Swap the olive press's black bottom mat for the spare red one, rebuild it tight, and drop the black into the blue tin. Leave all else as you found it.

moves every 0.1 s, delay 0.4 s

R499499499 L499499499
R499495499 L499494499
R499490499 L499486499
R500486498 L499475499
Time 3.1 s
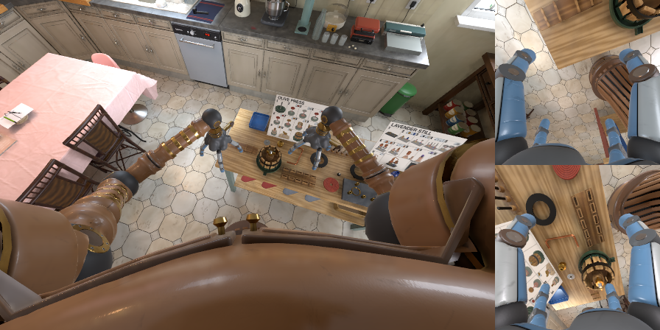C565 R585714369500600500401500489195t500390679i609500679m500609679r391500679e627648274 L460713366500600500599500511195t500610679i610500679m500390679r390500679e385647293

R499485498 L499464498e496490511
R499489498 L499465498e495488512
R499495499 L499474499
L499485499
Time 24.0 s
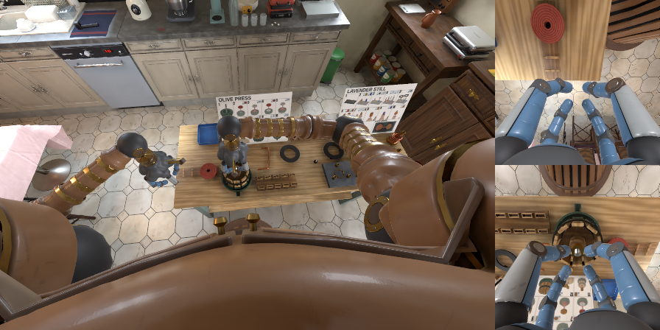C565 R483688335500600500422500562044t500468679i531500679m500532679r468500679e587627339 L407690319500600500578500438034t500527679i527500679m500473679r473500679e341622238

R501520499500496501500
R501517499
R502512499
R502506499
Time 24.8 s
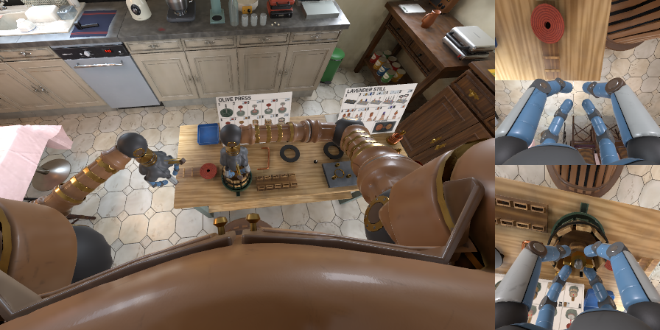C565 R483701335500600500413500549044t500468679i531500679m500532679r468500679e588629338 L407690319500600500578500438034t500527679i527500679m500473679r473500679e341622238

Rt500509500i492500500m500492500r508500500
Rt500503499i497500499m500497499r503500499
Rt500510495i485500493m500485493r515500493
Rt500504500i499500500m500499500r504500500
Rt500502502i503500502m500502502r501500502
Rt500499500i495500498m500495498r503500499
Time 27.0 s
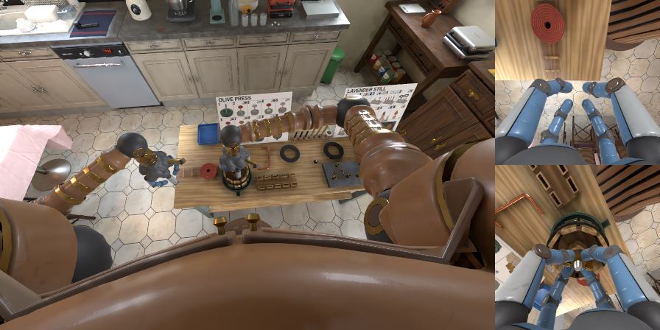C565 R483701335500600500408500462024t500480675i521500676m499523677r478499676e585612349 L407690319500600500578500438034t500527679i527500679m500473679r473500679e341622238

R502499498500467500500
R503499498500487500500
hold
hold
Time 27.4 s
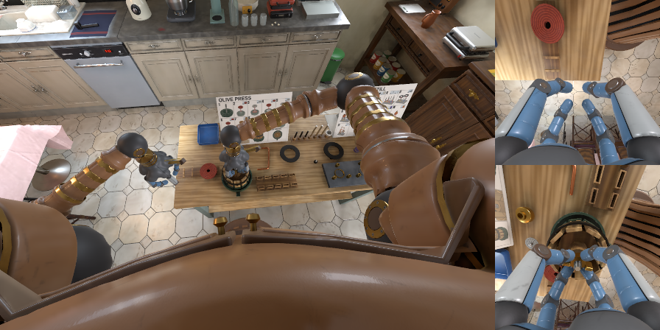C565 R483701335500600500462500407024t500479676i521500676m498523677r478499676e580598355 L407690319500600500578500438034t500527679i527500679m500473679r473500679e341622238

R502498496500493499500t500510495i483499491m502482490r519502490
R502497494500485499500t500502500i497500499m500497499r503500499
R503497492499482500500t500499500i501500500m500501500r499500500e493486505
R504498491499481500500t500501499i499501499m500501500r501501499e494488504
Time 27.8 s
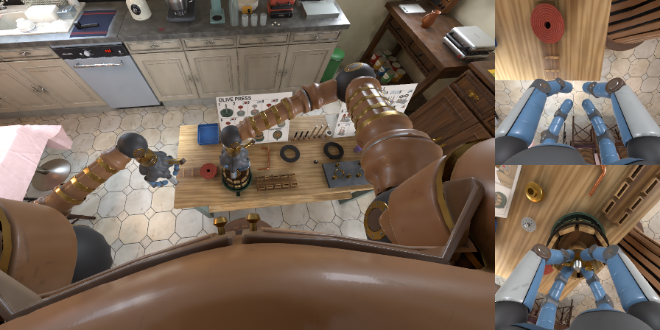C565 R483701335499600500492500400024t500479676i521500676m498523676r478499676e579594357 L407690319500600500578500438034t500527679i527500679m500473679r473500679e341622238

R504498490499481500500t500502498i500501499r501501499e495490503
R505499490499482500500t500505497r502501499
R506499490499482500500t500503496i505501500m501505500r498501499
R507499490500481500500t500506496i505500501m501505501r497502499
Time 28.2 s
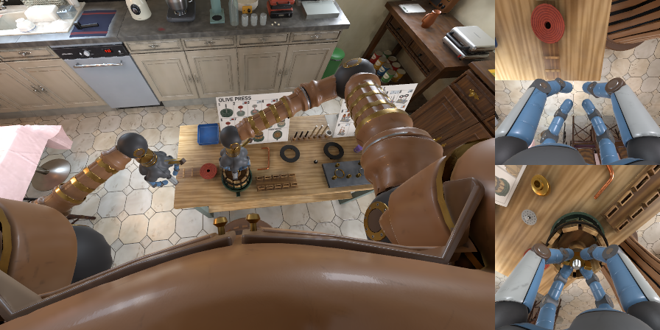C565 R483701334500600501509501400027t500476678i522499677m497522676r476498678e576590358 L407690319500600500578500438034t500527679i527500679m500473679r473500679e341622238

R507500490500481500500t500501496i511500502m501511501r489502500
R507500491499483499500t500496497i516500502m501515502r484501502
R505500492499489499500t500490497i520500502m501519502r481500502
Rt500486496i521500501m501520501r481500501
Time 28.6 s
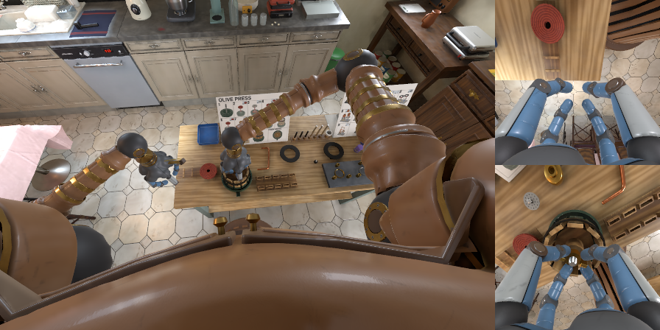C565 R485700333500600500536501407038t500467680i523500676m498524676r474498677e575585359 L407690319500600500578500438034t500527679i527500679m500473679r473500679e341622238

R501499496t500487498i516500501m501515501r486500501
Rt500489499m500509500
Rt500495501m500504500r496500500
Rt500502502
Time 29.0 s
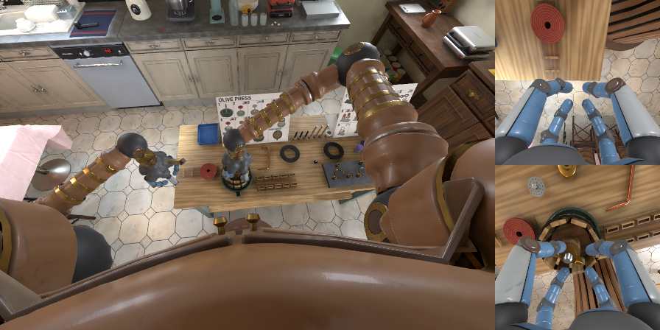C565 R487700331500600501557501418065t500454679i539500678m499540678r460500678e574582360 L407690319500600500578500438034t500527679i527500679m500473679r473500679e341622238

R501500500t500504502
Rt500504502
Rt500502501
hold
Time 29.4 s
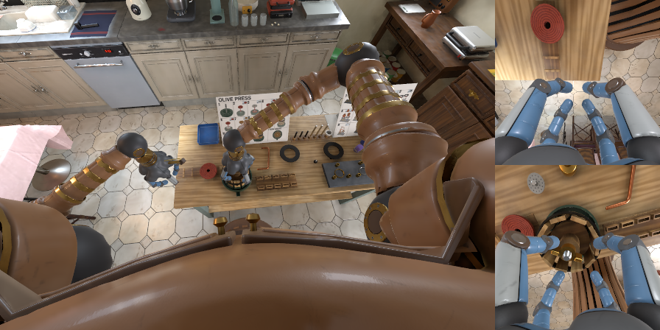C565 R487700330500600500557500418094t500440676i554500679m500554679r446500679e574582360 L407690319500600500578500438034t500527679i527500679m500473679r473500679e341622238

hold
R497499496
R494499492
R493499486
R494499482
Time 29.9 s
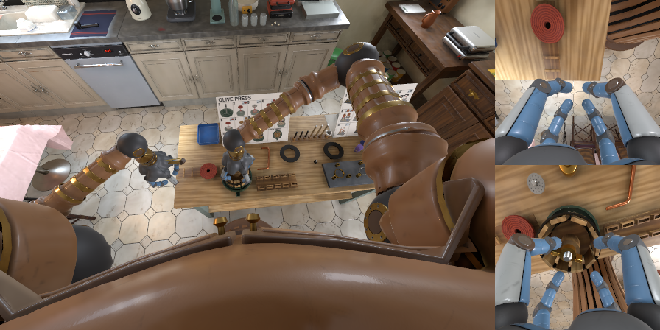C565 R487700330500600500557500418090t500445679i555500679m500555679r445500679e574582360 L407690319500600500578500438034t500527679i527500679m500473679r473500679e341622238

R501499477
R510499474
R520499479t500502499
R527499488
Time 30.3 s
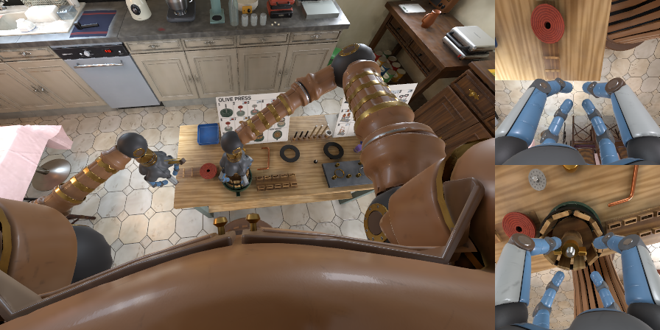C565 R484700327500600500557500418090t500445679i555500679m500555679r445500679e571583360 L407690319500600500578500438034t500527679i527500679m500473679r473500679e341622238

R529499500t500503499
R526499512
R517500522t500502500
R506500527e509484501
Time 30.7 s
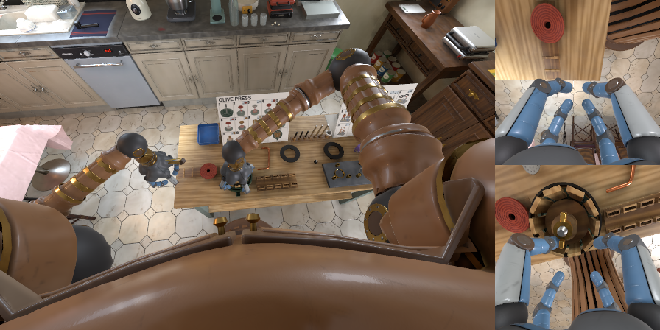C565 R488700318500600501557500418092t500443679i555500679m500555679r445500679e572585360 L407690319500600500578500438034t500527679i527500679m500473679r473500679e341622238

R494499527e496490502
R484499522t500498501e489497503
R476499511t500497501e479502504
R473499500t500497501e475503505
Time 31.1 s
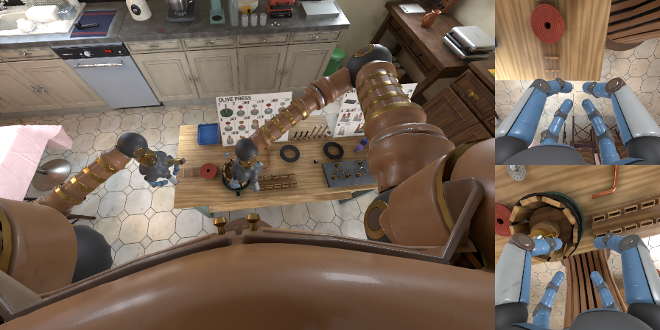C565 R497700322500600500558501418088t500447678i555500679m500555679r445500679e582582359 L407690319500600500578500438034t500527679i527500679m500473679r473500679e341622239

R476498488t500497500
R483499479
R494499473
R505499471
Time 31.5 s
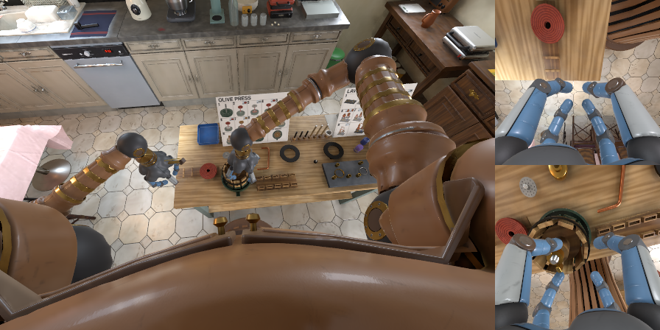C565 R491700331500600500557500418088t500447679i555500679m500555679r445500679e578579360 L407690319500600500578500438034t500527679i527500679m500473679r473500679e341622238

R517499476
R525499484
R528499496t500503500
R527499508
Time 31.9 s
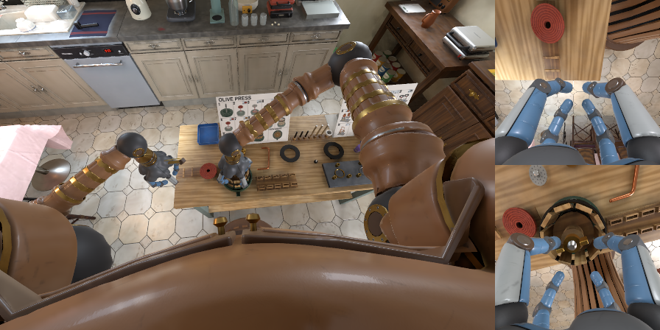C565 R484699324500600500557500418092t500443679i555500679m500555679r445500679e569582361 L407690319500600500578500438034t500527679i527500679m500473679r473500679e341622238

R521500519t500503500
R512500526
R499499528
R487499525t500499500
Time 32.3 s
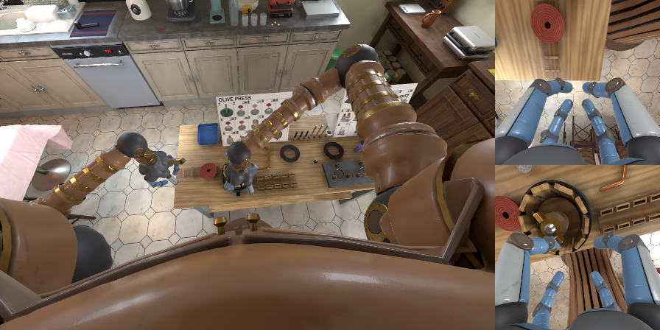C565 R492699318500600501557501418092t500443679i555500679m500555679r445500679e576583360 L407690319500600500578500438034t500527679i527500679m500473679r473500679e341622239

R478499515500500500500t500498500
R474499505t500497500
R475499492e474504504
R480499482t500498500
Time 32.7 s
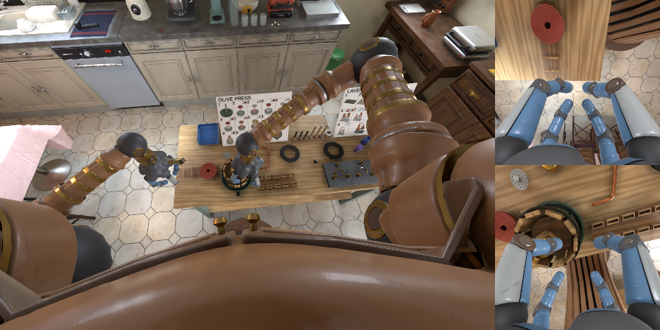C565 R497698327500600500557500418087t500448679i555500679m500555679r445500679e582578359 L407690319500600500578500438034t500527679i527500679m500473679r473500679e341622239

R490499475
R500499471
R513499474
R522499481
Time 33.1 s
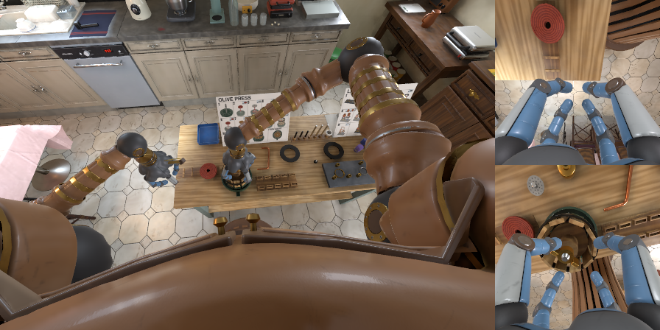C565 R487699330500600500557500418089t500446679i555500679m500555679r445500679e573579361 L407690319500600500578500438034t500527679i527500679m500473679r473500679e341622238

R528499492t500503500
R529499503
R524500515
R515500523t500502499
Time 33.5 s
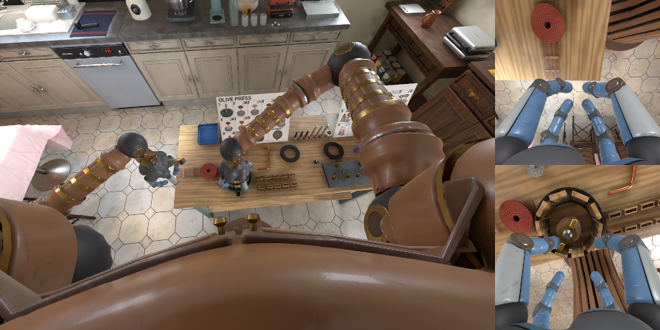C565 R486698320500600500557500418092t500443679i555500679m500555679r445500679e570582361 L407690319500600500578500438034t500527679i527500679m500473679r473500679e341622238

R503499527
R492499527t500499500
R481499519t500497501
R475499509e477499505
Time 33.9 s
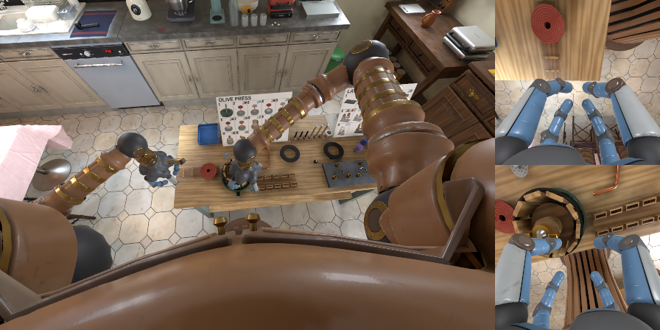C565 R496698320500600500558501418089t500446679i555500679m500555679r445500679e580580360 L407690319500600500578500438034t500527679i527500679m500473679r473500679e341622239

R474499496t500497501
R477498486t500497500
R486499476
R496499472t500499500
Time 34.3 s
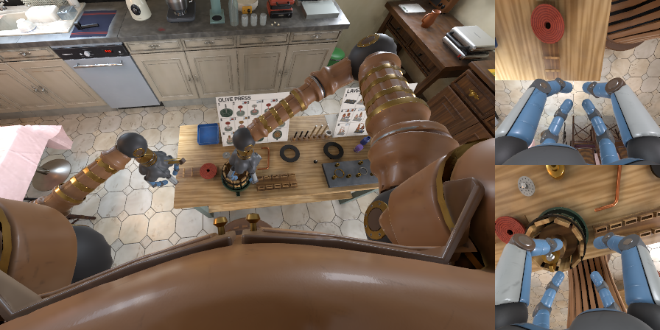C565 R493698331500600500558500418087t500448678i555500679m500555679r445500679e579577360 L407690319500600500578500438034t500527679i527500679m500473679r473500679e341622238

R508499473
R519499477t500502500
R526500487t500503500
R529500498t500504500
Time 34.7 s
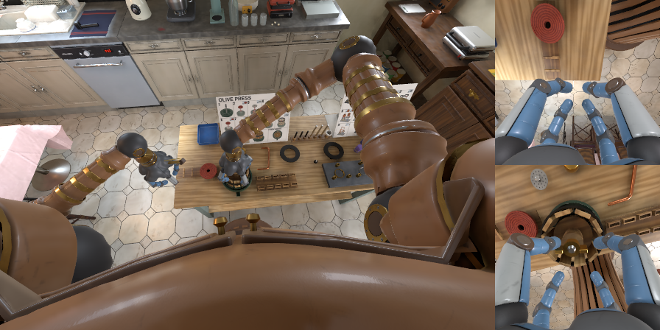C565 R484698326500600500557500418092t500443679i555500679m500555679r445500679e569579361 L407690319500600500578500438034t500527679i527500679m500473679r473500679e341622238

R526499511
R520499521t500503499
R508500527
R497500528
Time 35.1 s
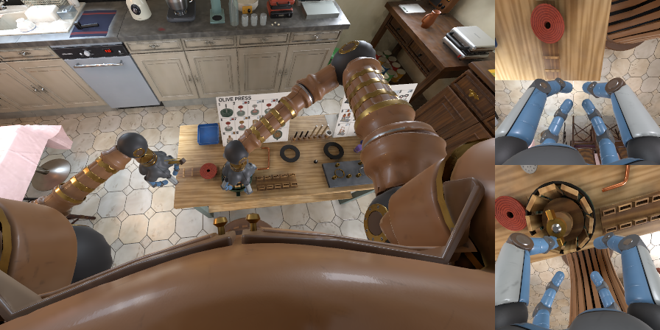C565 R490698317500600500558501418092t500443679i555500679m500555679r445500679e573581361 L407690319500600500578500438034t500527679i527500679m500473679r473500679e341622238

R485499522t500499500
R477499513t500498501e480497505
R478499504
R483499498
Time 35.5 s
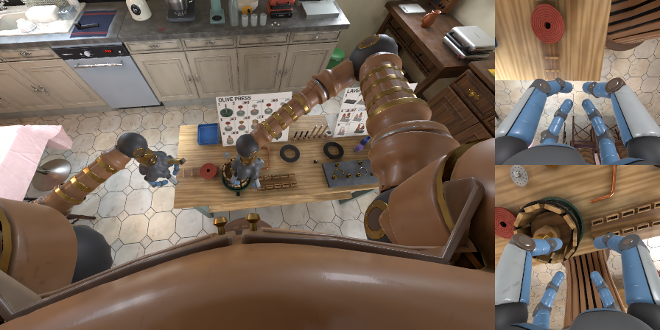C565 R497698325500600500558500418088t500447678i555500679m500555679r445500679e581576360 L407690319500600500578500438034t500527679i527500679m500473679r473500679e341622239

R492499496
hold
hold
hold
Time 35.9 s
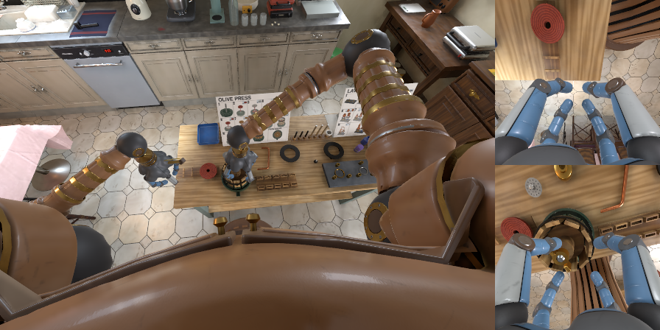C565 R489697332500600500557500418089t500446679i555500679m500555679r445500679e575575361 L407690319500600500578500438034t500527679i527500679m500473679r473500679e341622238

hold
hold
R501500498
hold
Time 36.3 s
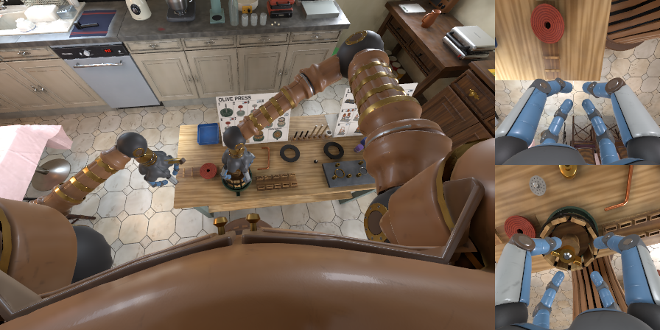C565 R487697331500600500557500418090t500445679i555500679m500555679r445500679e572576361 L407690319500600500578500438034t500527679i527500679m500473679r473500679e341622238

R501499498
hold
hold
hold
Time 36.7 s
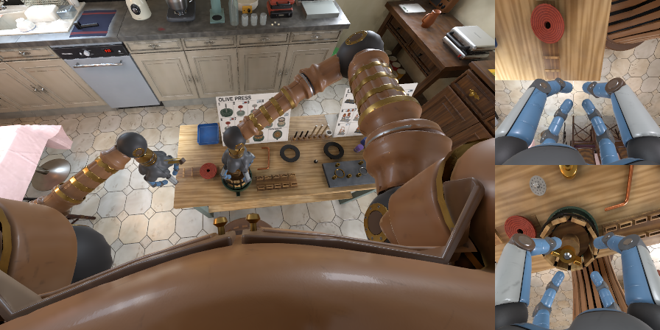C565 R487697331500600500557500418090t500445679i555500679m500555679r445500679e573576361 L407690319500600500578500438034t500527679i527500679m500473679r473500679e341622238

R499499501t500495500i505500500m500505500r495500500
R497499504t500489500i511500500m500511500r489500500
R495499506t500485500i516500500m500515500r485500500
R494500508t500483500i518500500m500518500r482500500
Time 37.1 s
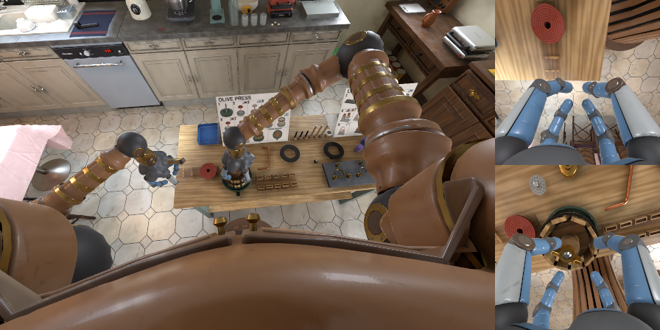C565 R487697331500600500557500418090t500445679i555500679m500555679r445500679e572576361 L407690319500600500578500438034t500527679i527500679m500473679r473500679e341622238

R494504507t500483500i518500500m500518500r482500500
R496507505t500483500i518500500m500518500r482500500
R498511503t500486500i514500500m500515500r485500500
R500515500
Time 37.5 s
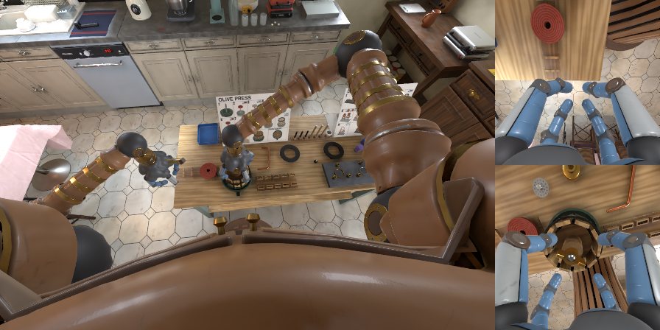C565 R485697333500600500557500418114t500432679i567500679m500567679r433500679e571576361 L407690319500600500578500438034t500527679i527500679m500473679r473500679e341622238

R502519499t500497499
R502520499
R501517499
R501512498
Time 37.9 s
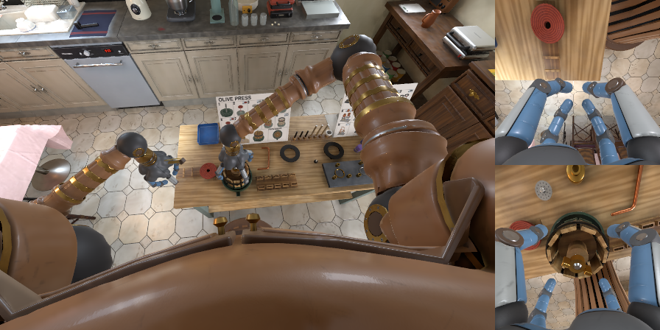C565 R483701335500600500557500418156t500412680i587500679m500587679r413500679e569578361 L407690319500600500578500438034t500527679i527500679m500473679r473500679e341622238

R501505499
R501501499
hold
Rt500509501i496500500m500495500r505500500
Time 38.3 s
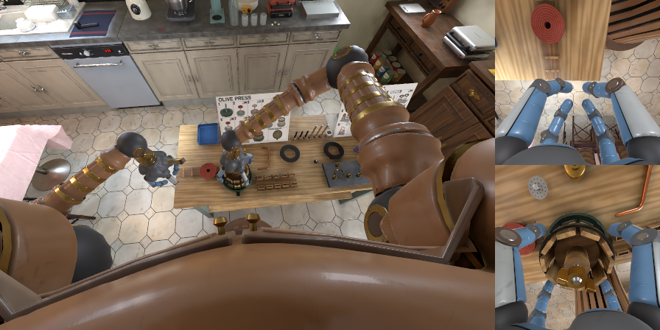C565 R483709335500600500557500418159t500411679i589500679m500590679r410500679e568584361 L407690319500600500578500438034t500527679i527500679m500473679r473500679e341622238

Rt500514501i490500500m500490500r510500500
Rt500513500i489500500m500489500r511500500
Rt500495500i489500500m500489500r511500500
Ri500500499m500499500r501500500
Rt500504500i488500500m500487500r513500500
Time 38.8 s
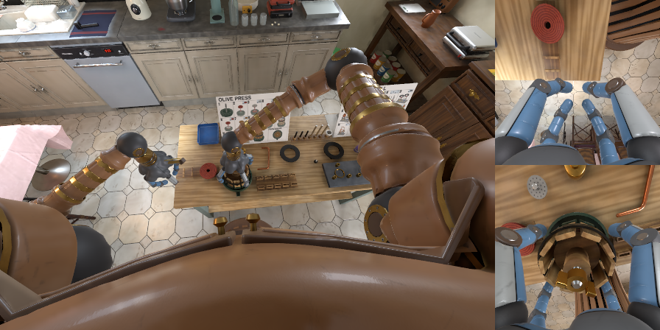C565 R483710335500600500557500418152t500416679i587500679m500587679r413500679e568585360 L407690319500600500578500438034t500527679i527500679m500473679r473500679e341622238

Rt500518499i473501498m500473498r528501498
Rt500524498i463501496m500464496r537501496
Rm500465496r537501496
hold
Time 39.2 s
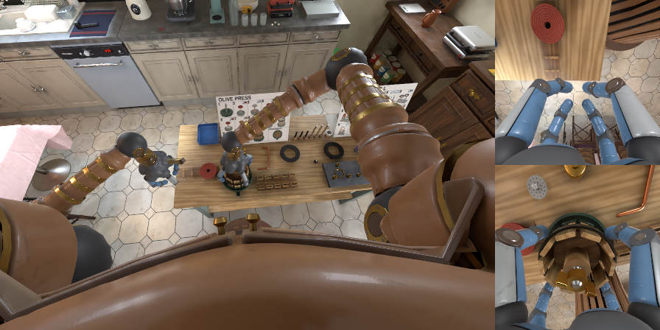C565 R483710335500600500557500418148t500414679i581499679m500582679r418499679e568585360 L407690319500600500578500438034t500527679i527500679m500473679r473500679e341622238

Rt500520499
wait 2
R501495499
R501490499e498492501
R501484499e500487502
R501478499 L502499499
